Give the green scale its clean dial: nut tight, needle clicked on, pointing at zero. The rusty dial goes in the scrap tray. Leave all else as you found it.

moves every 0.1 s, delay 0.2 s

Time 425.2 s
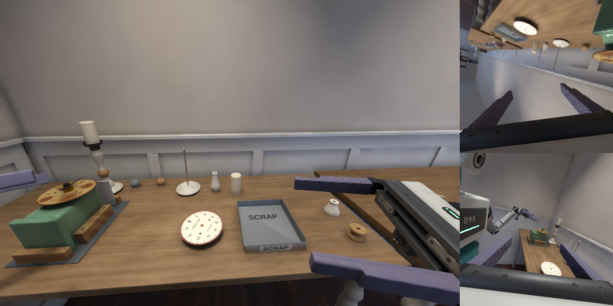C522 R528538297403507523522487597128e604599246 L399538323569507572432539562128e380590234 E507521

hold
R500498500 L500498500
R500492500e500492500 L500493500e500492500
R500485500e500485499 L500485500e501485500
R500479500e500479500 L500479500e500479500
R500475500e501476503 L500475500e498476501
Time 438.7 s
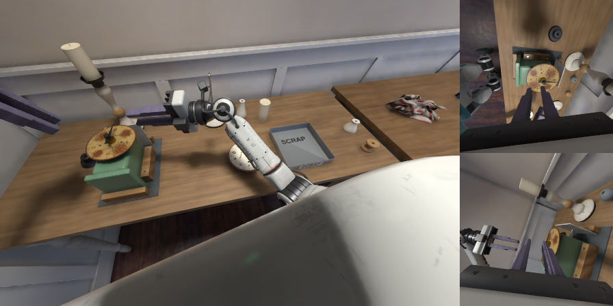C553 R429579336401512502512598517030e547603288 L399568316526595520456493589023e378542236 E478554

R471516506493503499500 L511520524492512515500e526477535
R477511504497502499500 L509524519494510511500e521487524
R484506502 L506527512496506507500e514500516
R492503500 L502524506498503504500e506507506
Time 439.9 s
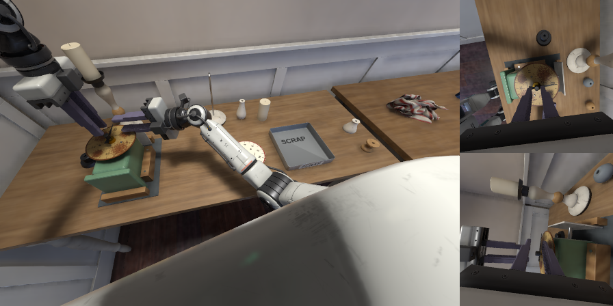C553 R412588340401516505516599499030e532598288 L405585329500600500479500598023e392533257 E478554

R487505502 L500512501
R484505502 L499513500
R484505501 L499513500
R486503501 L500511500
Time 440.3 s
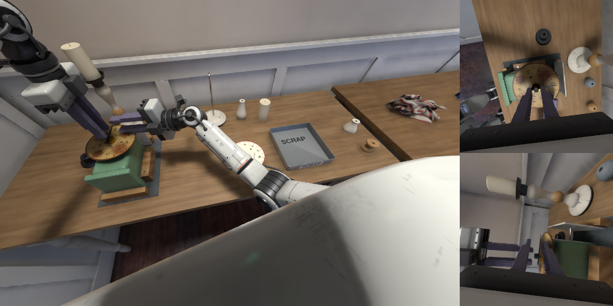C553 R408590340401515505515599499030e530597288 L405589330500600500479500598023e392534257 E478554

R488501501 L500506500
R490501501
R494501500
hold
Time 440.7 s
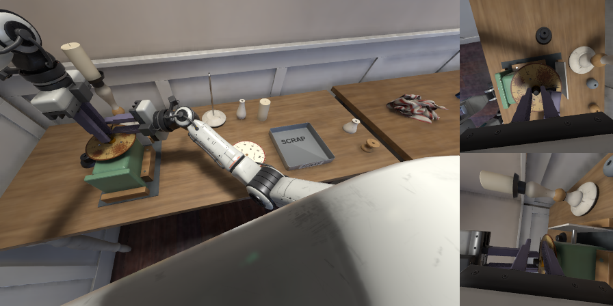C553 R402591341401515505515599499030e525594289 L405593330500600500479500598023e391536256 E478554

hold
L501500500500500500477
hold
L500500500
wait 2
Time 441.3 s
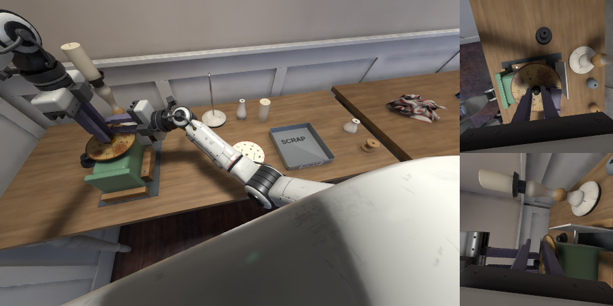C553 R401591341401515505515599500030e524593289 L405593330500600500479500598023e391536256 E478554

hold
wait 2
R500500502493501500500 L500499500
R500499503486502500500 L500498500
R500499504485502500500e500497504 L500497500
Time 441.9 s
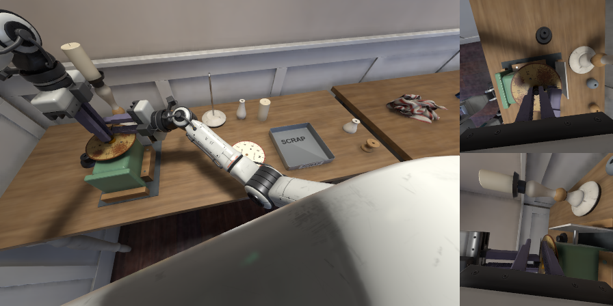C553 R401591341401515505515599498030e524593289 L405593330500600500479500598014e391536256 E478554

R500499503487502501500e503497506
R500499503489502501500 L500496500
R500499503490502500500 L500494500
R500500502494501500500 L500494500
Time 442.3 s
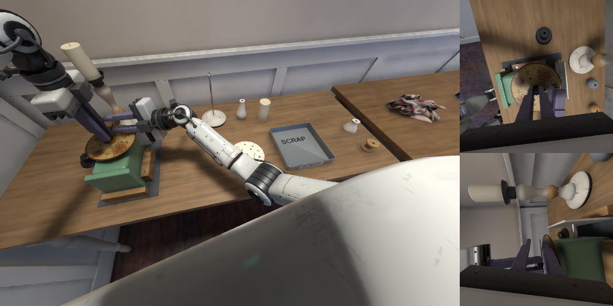C553 R401590342401515504514596477030e524592291 L405592330500600500479500598014e391536256 E478554

L499490500
L495490496501500501500
L489493491503500503500
L479497483505500504500
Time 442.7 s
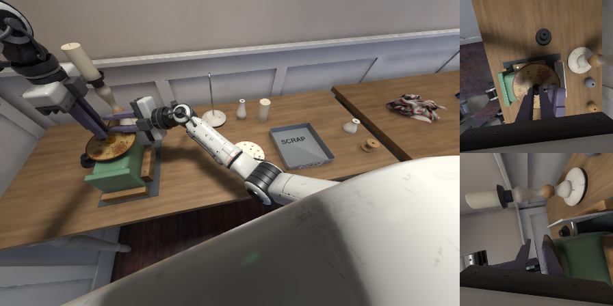C553 R401590343401515504513594470030e524591291 L405589329500600500480500598014e391535257 E478554

R501500500 L470500476507500505500
R505500499504500500500 L464501471508500506500
R511500497508499499500 L462501468509500506500
R519499495512498499500 L462503468509500506500
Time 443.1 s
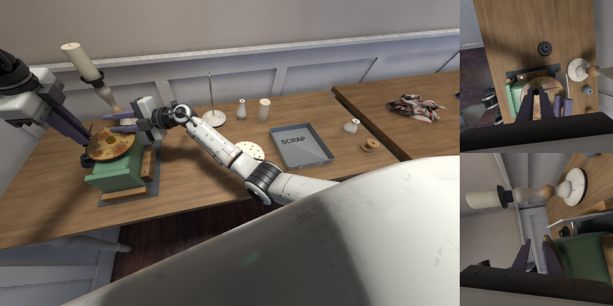C553 R401590343401515505513595471030e524591291 L394588321493599510480489597014e383535245 E478554

R526498493516498500488 L463507469507500506500
R532499487516498502500 L470517473
R537502482512498505500 L477527479
R538504477507499508500 L487539486496500497500
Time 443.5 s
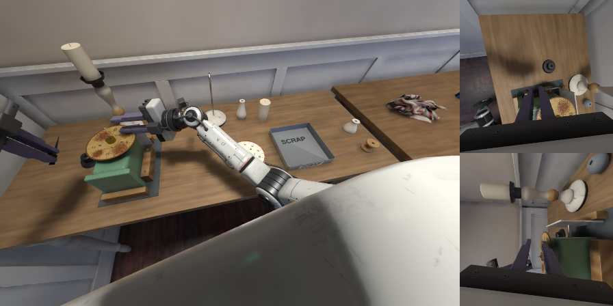C553 R411590340401515506514599491030e532596290 L378590307484596522481476595014e373537222 E478554

R534505476503500509500 L495547492492500494500
R524507481501501508500 L500551495490500493500
R512510488500500506500 L502552497490500493500
R499513494 L502549497491500493500
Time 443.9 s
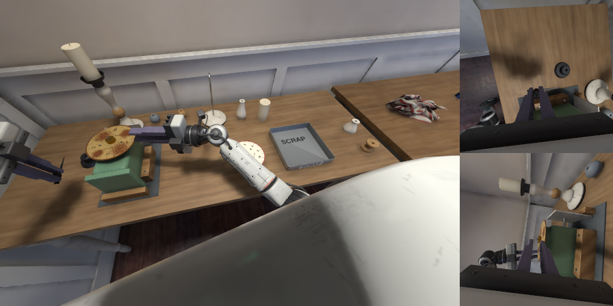C553 R426592331400504506504600500018e547607280 L373608301490599514480485597014e372542217 E478554

R490514499 L502545498492500494500
R485509501 L501535499495500497500
R484503502 L500524499
R485499501 L500516500
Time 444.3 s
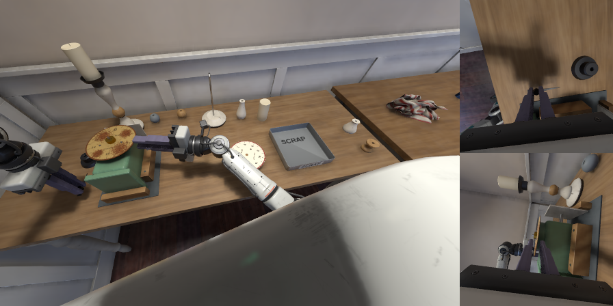C553 R425598328400500506500600500018e548609274 L374629300500600500480500598014e375549225 E478554

R487500500 L500511500
L500505500
R498500500
hold
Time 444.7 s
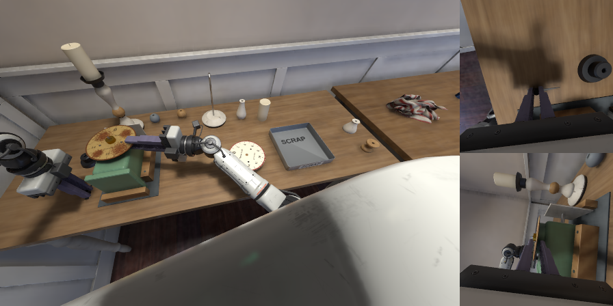C553 R419598329400500506500600500018e543608275 L374635300500600500480500598014e376553227 E478554

hold
R500500500500500500482 L500501500500500500514
hold
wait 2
L500500500
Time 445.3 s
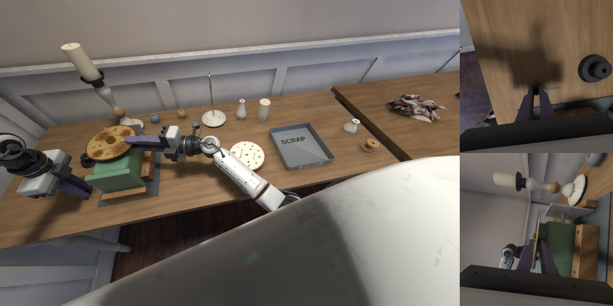C553 R419598329400500506500600500018e542607276 L374635300500600500480500598018e376553227 E478554

hold
hold
hold
R500500501 L500494500
L500486500500500500506
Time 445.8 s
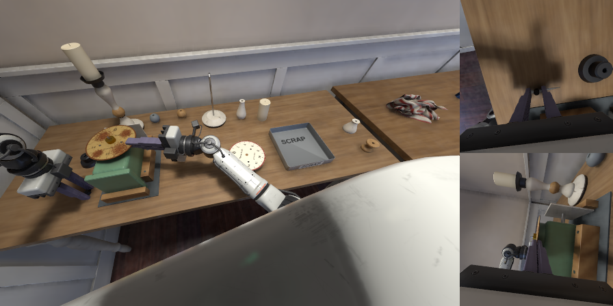C553 R419598329400500506500600500001e542607275 L374635300500600500480500598028e376553226 E478554

L499475501501503501500
L499465501502507503500e495483494
L498458502504513506500
L498455502505519508500
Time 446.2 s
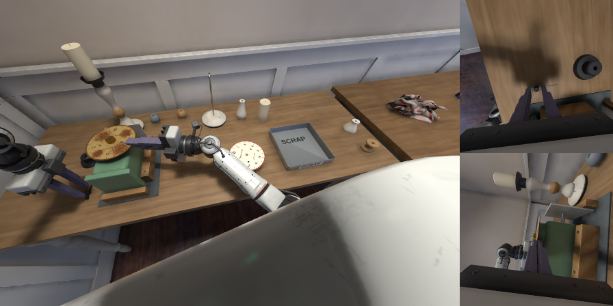C553 R419598329400500506500600500001e542607276 L374627300498600501483499599028e375551225 E478554

L498454502505522509500
L498454503506523509500
L499455504506523509500
L501457505504523509500
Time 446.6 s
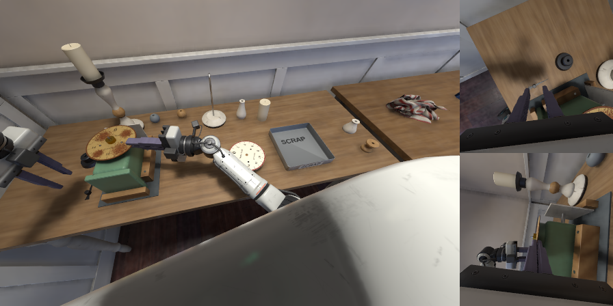C553 R419598329400500506500600500001e542607276 L373607301488599511513490599034e373543220 E478554

L506464508502524507500
L511472512500525505500
L516482516498525502500
L521489519495524501500
